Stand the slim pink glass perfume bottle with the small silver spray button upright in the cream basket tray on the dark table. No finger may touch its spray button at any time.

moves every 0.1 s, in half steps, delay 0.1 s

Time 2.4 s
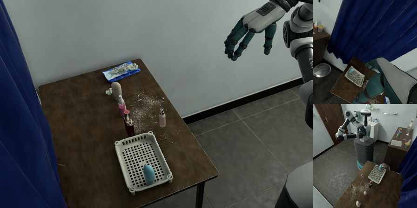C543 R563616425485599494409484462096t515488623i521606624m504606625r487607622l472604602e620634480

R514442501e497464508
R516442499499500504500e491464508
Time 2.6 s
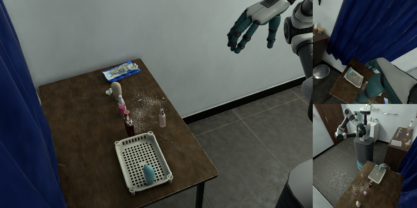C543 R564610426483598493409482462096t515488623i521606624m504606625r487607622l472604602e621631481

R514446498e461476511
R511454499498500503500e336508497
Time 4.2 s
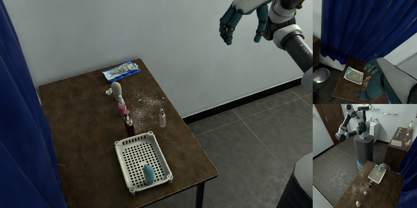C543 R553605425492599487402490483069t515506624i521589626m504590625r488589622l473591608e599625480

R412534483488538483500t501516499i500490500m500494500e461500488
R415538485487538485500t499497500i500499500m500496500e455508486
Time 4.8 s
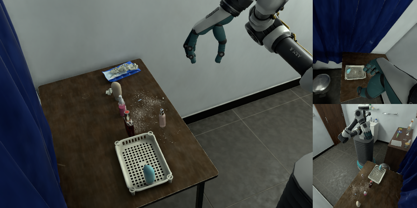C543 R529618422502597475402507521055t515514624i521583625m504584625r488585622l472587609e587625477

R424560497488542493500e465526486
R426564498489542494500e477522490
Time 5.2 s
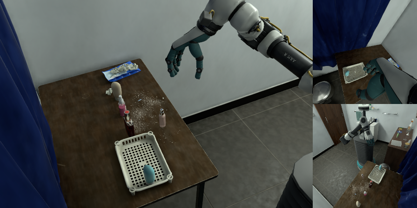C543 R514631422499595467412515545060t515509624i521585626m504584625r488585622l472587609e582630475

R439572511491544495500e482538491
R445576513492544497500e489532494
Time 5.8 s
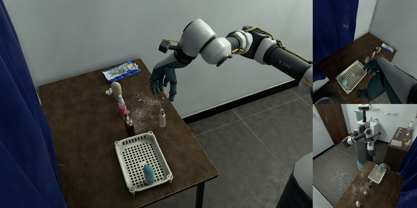C543 R498654427487592462439522576060t515509624i521585626m504584625r488585622l472587609e578638473

R470584532498544503500
R478584536499544504500e501536498
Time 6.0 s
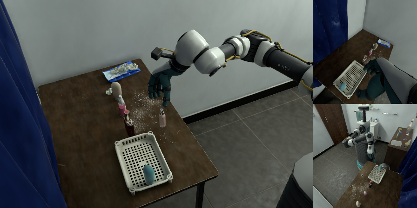C543 R495662430481591463450523583060t515509624i521585626m504584625r488585622l472587609e578641473

R482584539501544506500e506534499
R490582543504544505500e511548496
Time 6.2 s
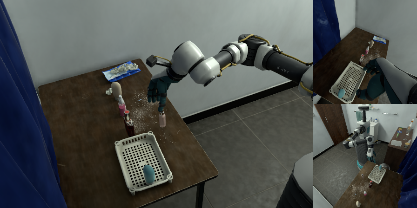C543 R492670434475591466462523590060t515509624i521585626m504584625r488585622l472587609e578645472

R495584546505544506500e510576487
R502584547505544506500e514580485
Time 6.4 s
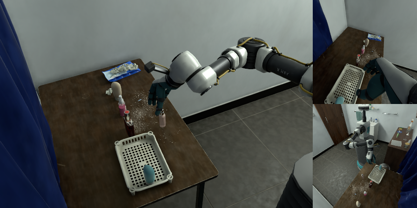C543 R491678439469590471475522594060t515509624i521585626m504584625r488585622l472587609e579648472

R508580549507542508500e517576485
R515576552508542509500e521562489
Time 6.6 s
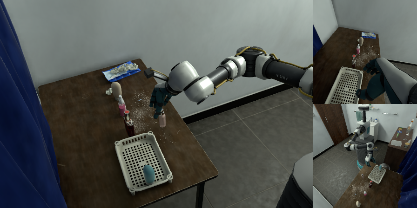C543 R491686443463590477488520597060t515509624i521585626m504584625r488585622l472587609e579656471

R523576553510542510500e526560490
R528574555513542510500e533552493
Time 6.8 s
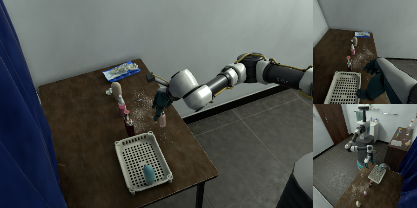C543 R492694449458589485501517599060t515509624i521585626m504584625r488585622l472587609e581662469

R534570557514540511500
R540564559516540512500
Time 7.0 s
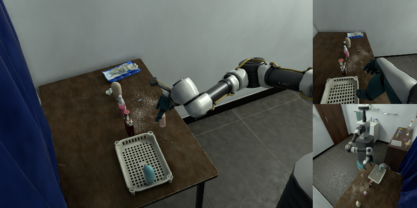C543 R495701455453588494514514598060t515509624i521585626m504584625r488585622l472587609e584667469

R544560557517538513500
R550552553519536515500
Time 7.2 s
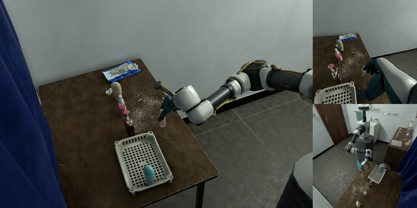C543 R498707461450586505526509596060t515509624i521585626m504584625r488585622l472587609e587671469

R549546548520532513500
R542532540517526511500
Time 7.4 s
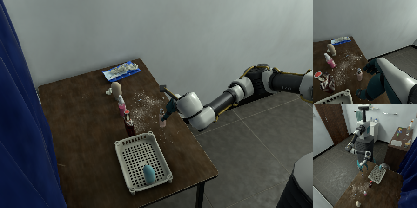C543 R503712466447583516536505593060t515509624i521585626m504584625r488585622l472587609e591675468

R534522528511518509500
R521508516508510506500
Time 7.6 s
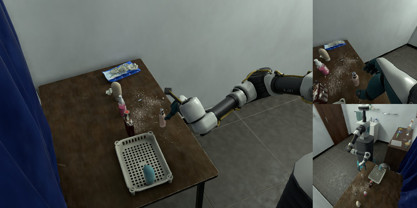C543 R506715470446580525544501590060t515509624i521585626m504584625r488585622l472587609e594679467

hold
hold
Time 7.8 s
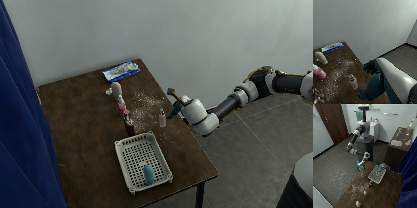C543 R508716472445579528546500589060t515509624i521585626m504584625r488585622l472587609e595678468

hold
hold
hold
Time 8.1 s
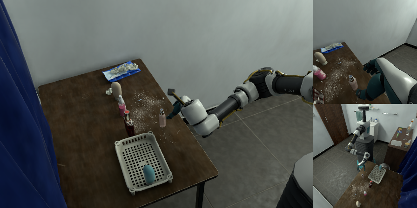C543 R508716472445579528546500589060t515509624i521585626m504584625r488585622l472587609e596679467

hold
R500496497
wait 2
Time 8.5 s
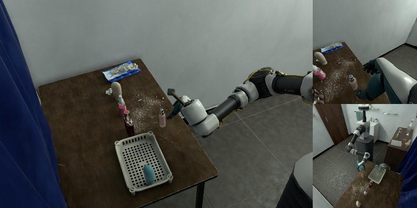C543 R508716472445579528546500589060t515509624i521585626m504584625r488585622l472587609e596679467

R502496497
hold
hold
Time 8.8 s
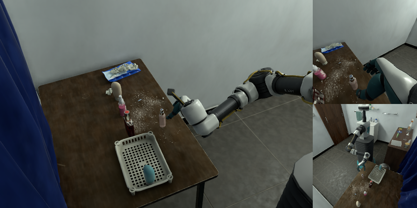C543 R508716472445579528546500589060t515509624i521585626m504584625r488585622l472587609e596679467

R496502502
R490510503
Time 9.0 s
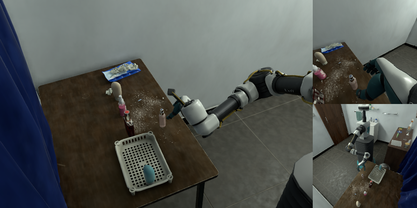C543 R508716472445579528546500589060t515509624i521585626m504584625r488585622l472587609e596679467

R485520506
R481526508t500505500i500496500m500495500r500495500l500494500
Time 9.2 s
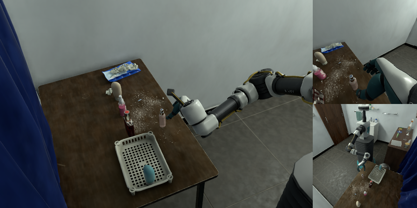C543 R507717472445579528546500589060t515509624i521585626m504584625r488585622l472587609e596681466

R476534512
R473538512t500505500m500495500r500495500l500495500
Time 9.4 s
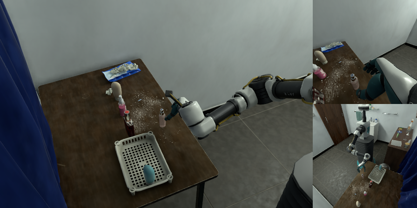C543 R506720473446579528546500589059t515510624i521584626m504583625r488584622l473585609e595685463

R473540512500500500500t500504500i500495500m500497500r500497500l500498500
R473536512t501507499i500496499m500498499
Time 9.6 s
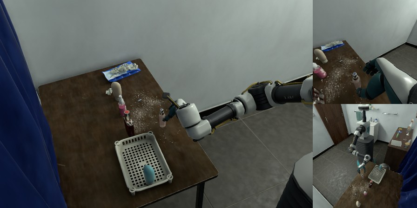C543 R503724475446579528546500589052t515513624i521581626m504580626r488580622l473581609e595690459

R477530510t500502500i500497500m500499500
R481524508t501508499i500495499m500497499r500499500
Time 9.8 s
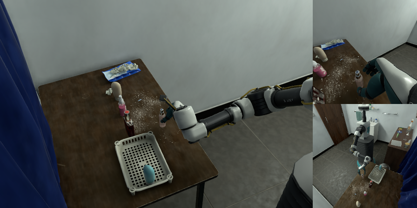C543 R500728476446579528546500589047t515516624i521578626m504578625r488579622l472580609e593693455

R488518506t500498500i500501500m500500501
R492512504i500501500
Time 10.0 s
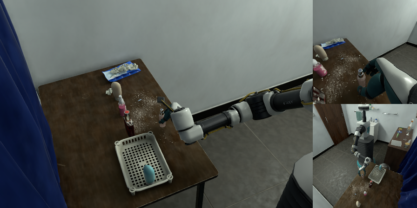C543 R498730477446579528546500589043t515518624i521576625m504577625r488578622l472580609e592695452

R496504502m500501500
hold
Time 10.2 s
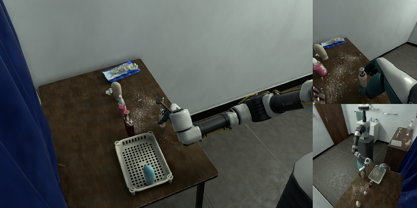C543 R497732477446579528546500589044t515518624i521577625m504577626r488578622l472580609e591696450

hold
hold
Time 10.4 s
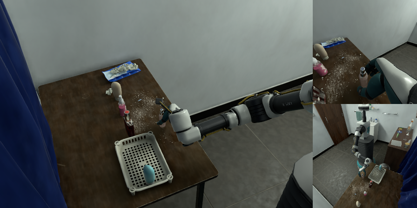C543 R497732478446579528546500589046t515516624i521577625m504577625r488578622l472580609e591696450

hold
hold
R503496500
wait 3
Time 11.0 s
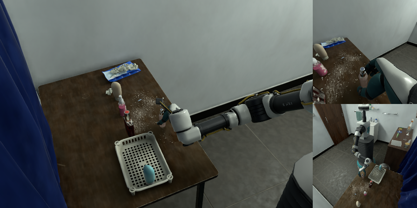C543 R497732478446579528546500589046t515516624i521577625m504577625r488578622l472580609e591696450

Rt500506500i500494500m500495500r500494500l500493500
Rt500512500i500488500m500489500r500488500l500487500
Ri500488500m500489500r500488500l500488500
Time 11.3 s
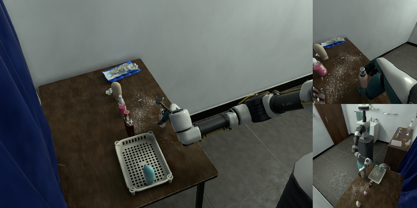C543 R497732478446579528546500589044t515517624i521576625m504576625r488577622l472579609e591696450

Rt500510500i500488500m500488500r500488500l500489500
Rt500505500i500497500m500495500r500494500l500495500
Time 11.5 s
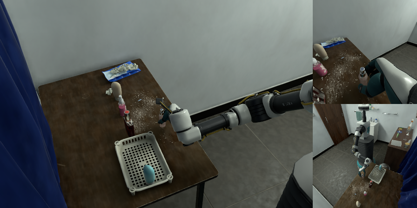C543 R497732478446579528546500589027t515526624i521567626m504568625r488568622l472569609e591696450

Rt500501500i500498499m500501500r500496500l500496500
Rt501507498i500497498m500501499
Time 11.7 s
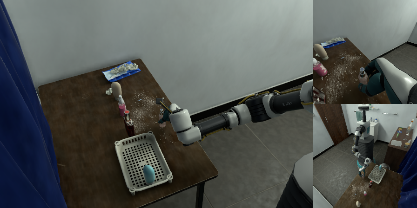C543 R497732478446579528546500589024t515526625i521565626m504565626r488562622l472564609e591696450

Rt501512497i500493498m500499499
R501494498t501513496m500497499
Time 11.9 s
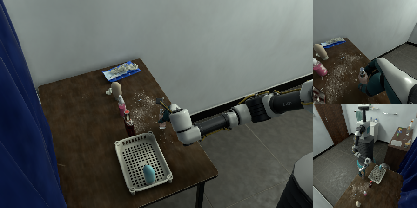C543 R497732478446579528546500589025t515526625i521566625m504566625r488561622l472563609e591696450

R501482498t501513497i499490498m500495499r500498500l500499500
R501468496l500498500
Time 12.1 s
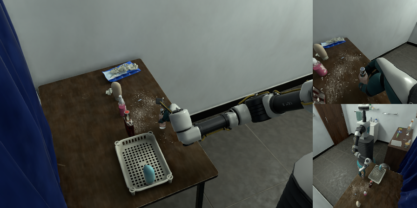C543 R497732478446579528546500589024t515528624i522566626m504567625r488561622l472563609e591696450

R496448489500496500500i499489497m500494498
R489434479500490500500
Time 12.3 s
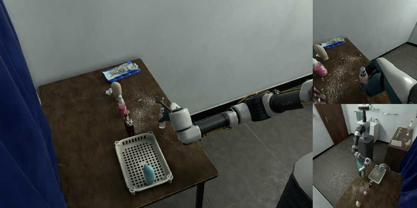C543 R497730478446579528546500589023t515528624i521566626m504566625r488560622l472562609e591695451

R475430458500482500500
R460436437500476500500
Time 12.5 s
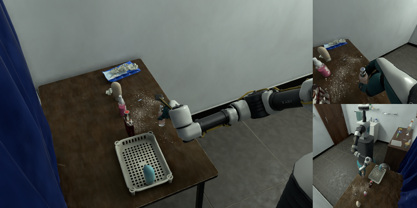C543 R496725476445579527544500590023t515527624i521565626m504565625r488559622l472561609e590693453

R449456415500470500500
R440472404500466500500
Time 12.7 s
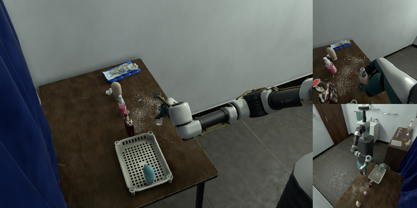C543 R493719471443579523537500593023t515527624i521565626m504565625r488559622l472561609e588693452

R439488400502464501500
R437494401500464503500
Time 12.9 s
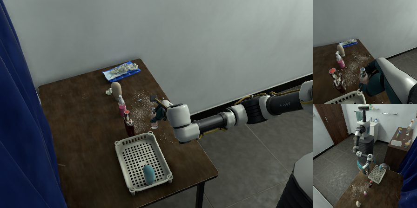C543 R487716462441579516527500596023t515527624i521565626m504565625r488559622l472561609e585697446

R439500402500466503500
R441504406500470500500
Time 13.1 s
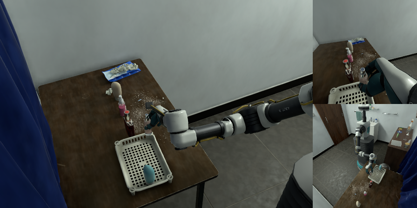C543 R481716452440579510516500599023t515527624i521565626m504565625r488559622l472561609e582700437

R448510417500476500500
R460514431500480500500
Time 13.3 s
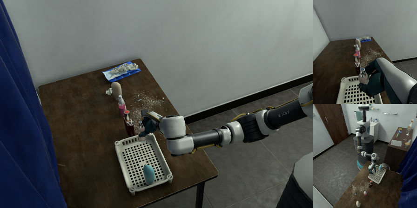C543 R475717443439579503506500600023t515527624i521565626m504565625r488559622l472561609e579703429

R474520455
R485522473499492502500
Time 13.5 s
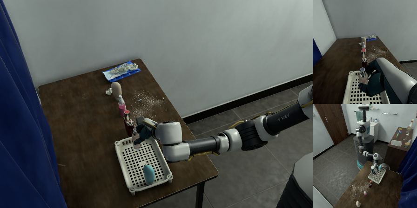C543 R470718436439579499499500600023t515527624i521565626m504565625r488559622l472561609e577704422

R496516489
hold
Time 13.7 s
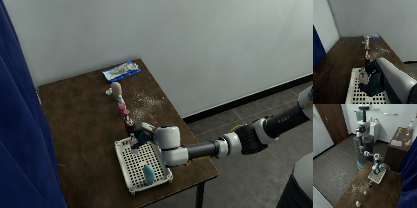C543 R469721433439579498496500600023t515527624i521565626m504565625r488559622l472561609e576704419

hold
hold
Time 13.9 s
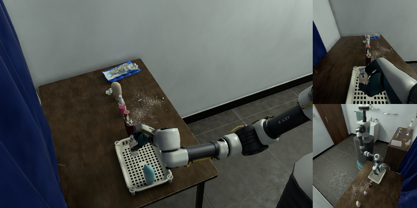C543 R468722433439579497495500600023t515527624i521565626m504565625r488559622l472561609e576705419

R501502498
R501512498
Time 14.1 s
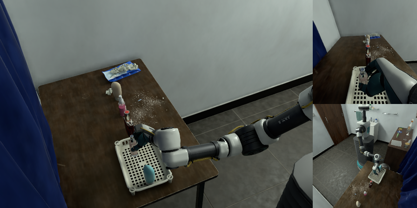C543 R468722433439579497495500600023t515527624i521565626m504565625r488559622l472561609e577705419

R503520500
R504522498
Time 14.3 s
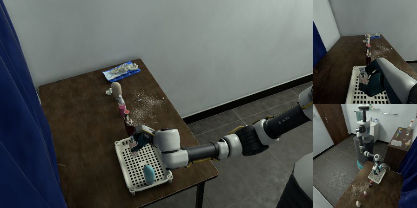C543 R468724433439579497495500600023t515527624i521565626m504565625r488559622l472561609e577705419

R504522498
R504522498
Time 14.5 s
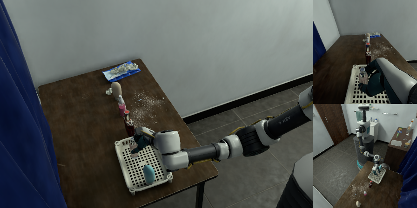C543 R468726433439579497495500600023t515527624i521565626m504565625r488559622l472561609e577705419

R503518500
R501512498
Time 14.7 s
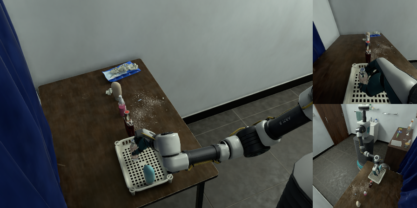C543 R468729433439579497495500600023t515527624i521565626m504565625r488559622l472561609e578706418

R501508498
R503504500
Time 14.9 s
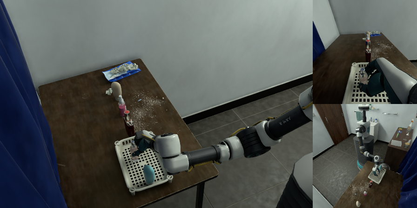C543 R468730433439579497495500600023t515527624i521565626m504565625r488559622l472561609e578706418

R503500500
hold
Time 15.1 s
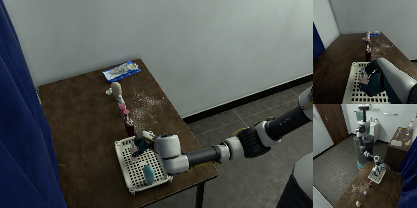C543 R468731433439579497495500600023t515527624i521565626m504565625r488559622l472561609e578706418

hold
Rt500507498i500496499m500498499
Rt499500500i499500500m500500501
Rt500498500i500502500m500502500r500502500l500502500
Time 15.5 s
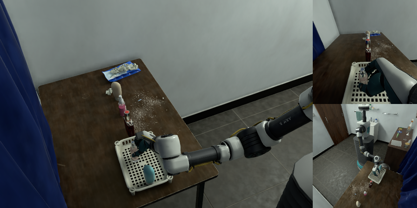C543 R468731433439579497495500600023t515527624i521565626m504565625r488559622l472561609e578706418

Rt500496500i500504500m500504500r500505500l500505500
Rt500492500i500509500m500509500r500512500l499513500
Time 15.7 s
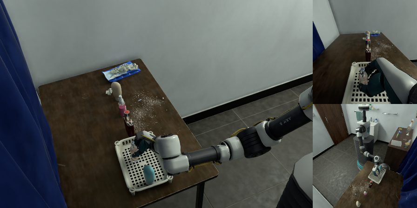C543 R468731433439579497495500600026t515525624i521566626m504566626r488559622l472561609e578706418

Rl499514500
Rt500496500i500505500m500505500r500510500l501511500
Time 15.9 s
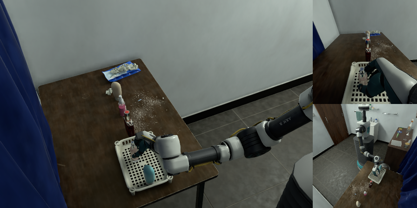C543 R468731433439579497495500600032t515522624i521570626m504570625r488564622l472566609e578706418

Rr500506500l501505500
Rt500501500
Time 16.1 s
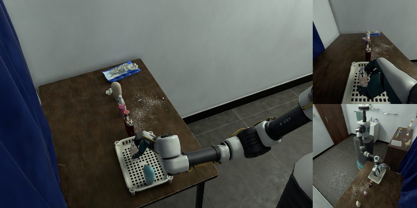C543 R468731433439579497495500600041t515518624i521575626m504574626r488571622l471575609e578706418

hold
R504492498t500490500i500511500m500511500r500511500l500511500
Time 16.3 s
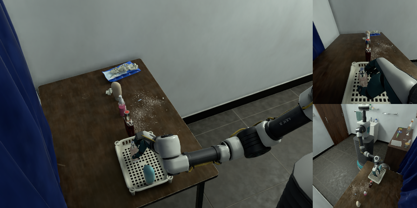C543 R468731433439579497495500600041t515519624i521575626m504575625r488575622l472577609e578706418

R508486499t500485500i500515500m500515500r500514500l501512500
R517476501r500513499
